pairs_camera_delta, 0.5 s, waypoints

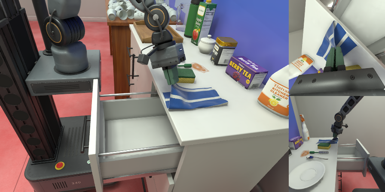R 92 -53 556, 28 92 27, -78 6 62, 2. Camera 1158, 7 -80 -60

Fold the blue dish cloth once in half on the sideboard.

position x=-12 y=+14 z=+35 rotation rx=+5.0 ry=-0.3 rz=+1.2 grip=-1
